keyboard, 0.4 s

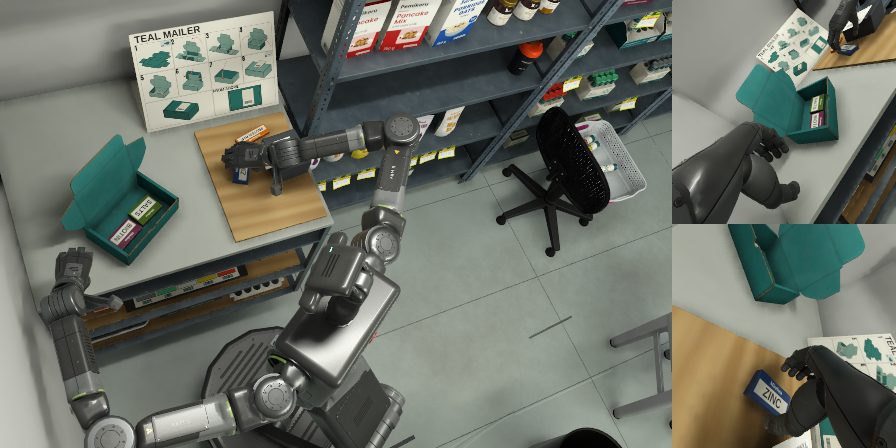R 107 1694 962, 1 95 31, -100 0 3, 66, tips 15 6 124, 21 87 125, 4 87 125, -12 88 122, -28 90 109. L -262 1594 562, -7 98 16, 1 16 -99, 43, tips 15 -18 124, 21 -76 125, 4 -76 125, -13 -77 122, -28 -78 109. Base. Camera 2620, 20 88 42, 98 -22 0

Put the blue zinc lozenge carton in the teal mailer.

R> f32
